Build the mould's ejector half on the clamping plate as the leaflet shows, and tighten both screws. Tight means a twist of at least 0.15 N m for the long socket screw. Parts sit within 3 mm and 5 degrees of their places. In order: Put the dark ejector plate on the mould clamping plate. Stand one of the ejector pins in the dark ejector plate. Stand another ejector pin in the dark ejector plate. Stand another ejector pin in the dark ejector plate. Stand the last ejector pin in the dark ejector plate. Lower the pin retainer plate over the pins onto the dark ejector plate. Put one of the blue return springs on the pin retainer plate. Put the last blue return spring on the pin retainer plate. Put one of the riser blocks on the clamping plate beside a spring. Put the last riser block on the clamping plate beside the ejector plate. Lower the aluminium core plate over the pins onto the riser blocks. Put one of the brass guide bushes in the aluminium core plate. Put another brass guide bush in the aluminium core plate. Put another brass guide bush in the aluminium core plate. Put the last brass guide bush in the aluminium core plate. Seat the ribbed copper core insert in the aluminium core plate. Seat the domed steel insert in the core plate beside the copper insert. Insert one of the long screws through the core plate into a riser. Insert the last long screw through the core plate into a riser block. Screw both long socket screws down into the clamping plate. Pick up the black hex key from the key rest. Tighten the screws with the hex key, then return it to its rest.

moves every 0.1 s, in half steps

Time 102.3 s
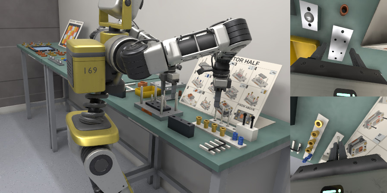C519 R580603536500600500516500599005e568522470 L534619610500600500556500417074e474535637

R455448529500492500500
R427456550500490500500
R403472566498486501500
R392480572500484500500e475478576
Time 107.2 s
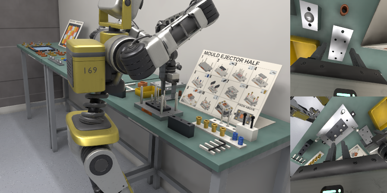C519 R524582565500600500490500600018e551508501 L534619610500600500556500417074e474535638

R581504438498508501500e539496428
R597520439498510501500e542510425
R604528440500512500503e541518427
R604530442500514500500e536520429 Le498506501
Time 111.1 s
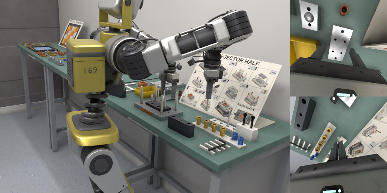C519 R567594535501600500508500600005e567517466 L534619610500600500556500417074e474536638

R380472540501484502500e481466547
R382474539499484503500
R382472539501486502500
R381474542500486500500
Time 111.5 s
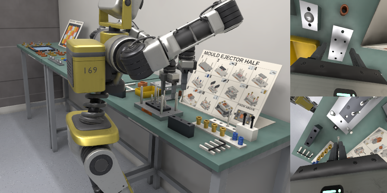C519 R541588544500600500497500600005e562510477 L534619610500600500556500417074e474536638

R385478547500486500500
R404492553501490502500
R428508554501494502500e466498575
R455538545
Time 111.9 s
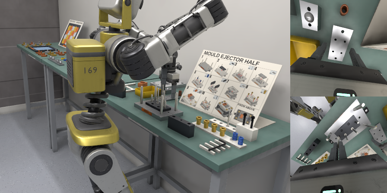C519 R522588555500600500490501600005e555507493 L534619610500600500556500417074e474536638

R473562531
R488562515
R498546505
R501524502
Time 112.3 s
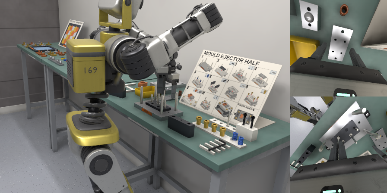C519 R520599557500600500490500600005e553513502 L534619610500600500556500417074e474536638

hold
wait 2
R501500497
hold
R501506497
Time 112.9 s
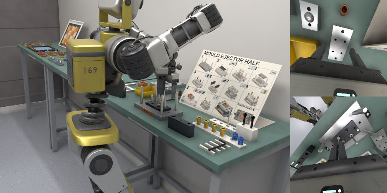C519 R520600557500600500490500600005e553513502 L534619610500600500556500417074e474536638

R500512500
R500516500
R500514500
hold
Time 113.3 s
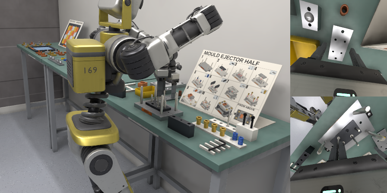C519 R520602557500600500490500600005e554514502 L534619610500600500556500417074e474536638

hold
hold
R500500500500500500513
hold
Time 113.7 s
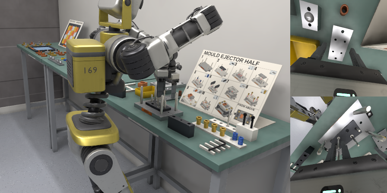C519 R520603557500600500490500600018e554514503 L534619610500600500556500417074e474536638

hold
R500496500
R500484500
R500466500
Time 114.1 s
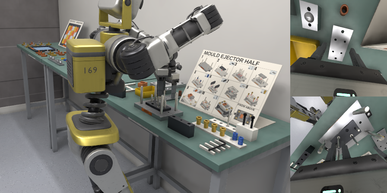C519 R520600557500600500490500600018e554514502 L534619610500600500556500417074e474536638

R502436499
R508414499
R522418496e499464464
R541436491
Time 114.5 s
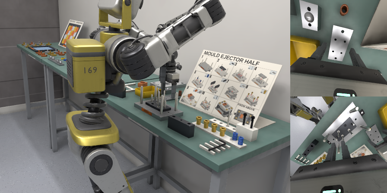C519 R523584557500600500490500600018e554507496 L534619610500600500556500417074e474536638

R568466481500502500500
R588494467500506500500
R600514454498510501500
R604524447498512501503
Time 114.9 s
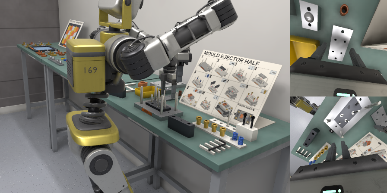C519 R543583549499600500495500600018e560508483 L534619610500600500556500417074e474536638

R604528442499512498500e527520428
R606530440499512498500e521520430
R604530440500514500500e519524435
R604530442500514500500e518528440
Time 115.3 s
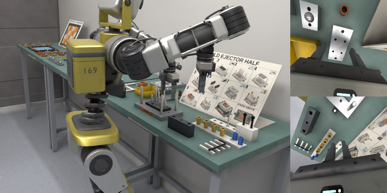C519 R565589536499600500505500600021e565514468 L534619610500600500556500417074e474536638

R604530442499514498500e514528446
R603530443499512498500e510528453
R591528447500512500500e508526463
R576528457500510500500
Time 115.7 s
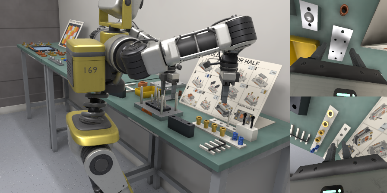C519 R586596524499600500514500599021e568520458 L534619610500600500556500417074e474536638

R548530474499506498500
R523528487
R507518495
hold
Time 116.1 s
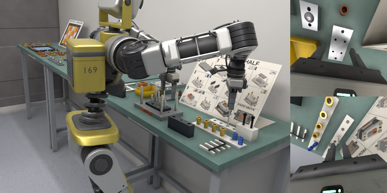C519 R591601521500600500516500599021e569523456 L534619610500600500556500417074e474536638

hold
R499498503
R499502503
R499518503
R498534501
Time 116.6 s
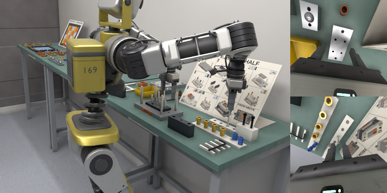C519 R590602522500600500516500599021e569524457 L534619610500600500556500417074e474536638

R500536500
R500528500
R500516500
hold
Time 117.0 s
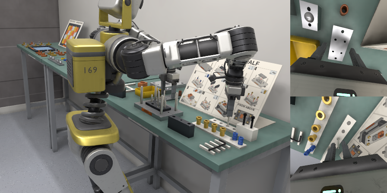C519 R590608522500600500516500599021e570527458 L534619610500600500556500417074e474536638

R500500500
R500500500500500500479
hold
hold
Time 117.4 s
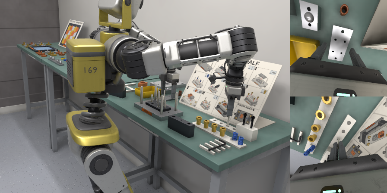C519 R590608522500600500516500599005e570527458 L534619610500600500556500417074e474536638

hold
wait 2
R500484500
R497466503
R483448511
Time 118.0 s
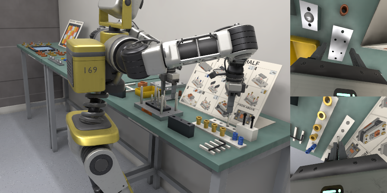C519 R590603522500600500516500599005e569526457 L534619610500600500556500417074e474536638

R463438522500496500500
R438442540500492500500e489460521
R418452554500490500500e487458539
R406458563500490500500
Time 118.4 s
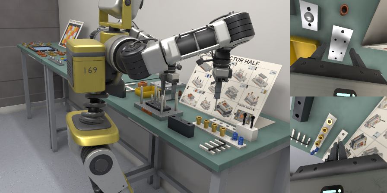C519 R575592532501600500510500599005e567518461 L534619610500600500556500417074e474536638

R402460564501490502500
R401460562501488502500
R403460561500488500500
R402460564500488500500e472468568
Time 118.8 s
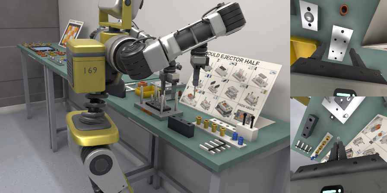C519 R554583545501600500502500600005e564511474 L534619610500600500556500417074e474536638

R402460564501490502500e467470572
R402460564501490502500e464474571
R403464561500488500500e461480572
R406480556500490500500e460488570
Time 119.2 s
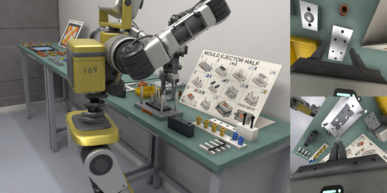C519 R533575559501600500493500600005e556505490 L534619610500600500556500417074e474536638

R410504550501492502500e461496568
R420542538501494502500
R432574523
R449592512
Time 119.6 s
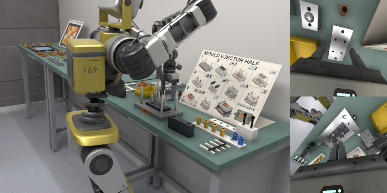C519 R517586566500600499490501600005e549507504 L534619610500600500556500417074e474536638

R466590506
R482570502
R494544500
R500520500
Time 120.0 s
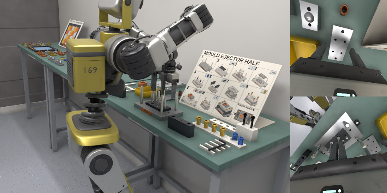C519 R513599566500600500490500600005e547514510 L534619610500600500556500417074e474536638

hold
R500500500
hold
R500502500 L500502500
R500506500 L500508500
R500512500 L500516500
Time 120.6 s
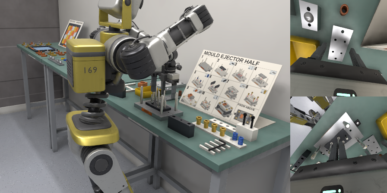C519 R513600566500600500490500600005e547514510 L534620610500600500556500417074e474536638

R500516500 L499518498
R500516500 L499516498
R500510500 L500510500
hold
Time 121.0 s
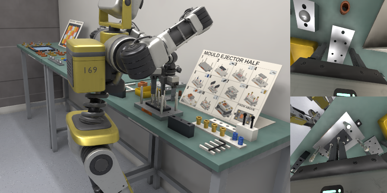C519 R513602566500600500490500600005e547516511 L534623609500600500556500417074e475538638

hold
L500500500500500500472
hold
hold
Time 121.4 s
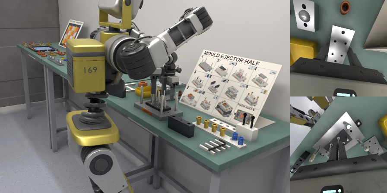C519 R513602566500600500490500600005e547516511 L534623609500600500556500417058e475538638

hold
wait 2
R500502500500500500513
R500500500
hold
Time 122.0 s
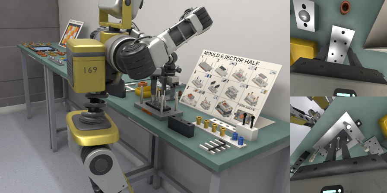C519 R513603566500600500490500600018e547516511 L534623609500600500556500417058e475538638

R502496499
R502484499
R500464500 L500498500
R502434499e495464481 L500484500
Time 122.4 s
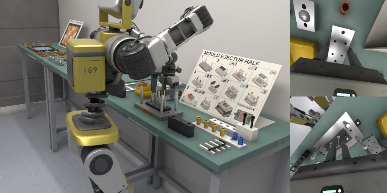C519 R514599566500600500490500600018e548514510 L534623609500600500556500417058e475538638

R508412499 L500464500
R526416495 L500430494500506500500
R545438488 L498404488500512500500
R567470469500504500500 L493394475500524500500
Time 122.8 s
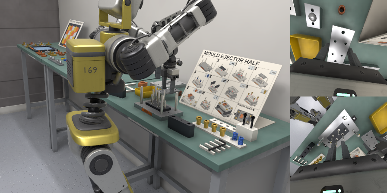C519 R519582565500600500490500600018e549507503 L534610608500600500553500415058e472534638

R582498446500510500504 L487398460500538500500e488462496
R589518424500516500500 L484416444500554500500e499462492
R587526412500518500500 L479436433500564500500e507470491
R584530409500518500500 L477460427500570500500e517478489
